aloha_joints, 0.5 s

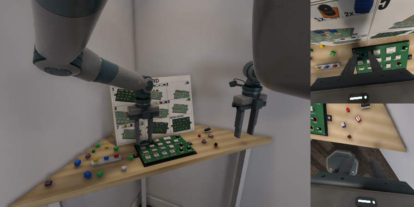R joints 29 50 -53 120 52 -94 56, 444 -286 96, 0 0 -100, 1 -100 0, 60. L joints 67 19 -100 75 -108 68 -119, 633 95 38, 1 0 -100, 0 -100 0, 45. Torso joints 865. Base. Camera -30 287 449, 89 -33 -32, -35 -94 0
[1.173, 0.334, -1.750, 1.303, -1.885, 1.180, -2.069, 0.35, 0.513, 0.873, -0.931, 2.094, 0.914, -1.643, 0.977, 0.47, 0.865, 0.000, 0.000, 0.000]

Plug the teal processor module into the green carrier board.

[1.155, 0.326, -1.753, 1.273, -1.882, 1.165, -2.089, 0.27, 0.515, 0.871, -0.931, 2.092, 0.916, -1.644, 0.975, 0.47, 0.864, 0.000, 0.000, 0.000]
